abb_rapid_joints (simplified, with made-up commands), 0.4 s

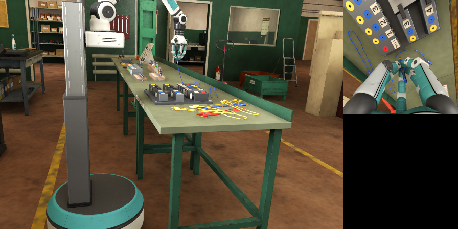R joints -22 35 101 1 43 -77, 563 211 1106, -1 2 -100, -14 99 2, 10, tips 0 -7 147, 11 -1 145, 6 15 150, -7 15 150, -11 -2 147. Torso joints 893. Base. Camera -3 -1737 1259, 26 93 -26, 97 -26 4
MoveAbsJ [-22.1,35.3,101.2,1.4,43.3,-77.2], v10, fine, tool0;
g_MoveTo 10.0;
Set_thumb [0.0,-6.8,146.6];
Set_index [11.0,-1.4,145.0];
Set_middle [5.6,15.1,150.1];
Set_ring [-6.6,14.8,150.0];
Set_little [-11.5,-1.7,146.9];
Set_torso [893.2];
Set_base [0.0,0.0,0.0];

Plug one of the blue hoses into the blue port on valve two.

MoveAbsJ [-15.0,42.6,98.3,0.5,38.9,-84.8], v300, fine, tool0;
g_MoveTo 0.0;
Set_thumb [0.0,11.6,133.9];
Set_index [7.2,-2.6,143.5];
Set_middle [-2.8,0.6,141.6];
Set_ring [3.1,1.1,141.6];
Set_little [-7.0,-3.4,145.2];
